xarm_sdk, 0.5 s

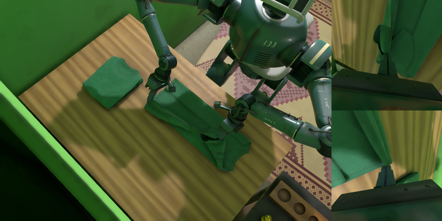R 461 -220 57, 49 -1 -87, 87 0 49, 2. L 400 136 121, 36 -1 -93, -93 1 -36, 2. Base. Camera 888 238 1304, -31 -27 -91, -69 72 3
right.set_servo_cartesian([460.7, -220.0, 57.0, 150.7, 0.3, 89.5])
right.set_gripper_position(16)
left.set_servo_cartesian([400.2, 135.7, 121.2, -158.8, -0.4, -90.5])
left.set_gripper_position(14)
base.move(0.0, 0.0, 0.0)

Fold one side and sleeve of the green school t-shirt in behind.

right.set_servo_cartesian([445.8, -219.9, 50.5, 146.1, 0.2, 89.5])
right.set_gripper_position(0)
left.set_servo_cartesian([365.2, 135.5, 86.4, -154.6, 0.1, -90.5])
left.set_gripper_position(0)
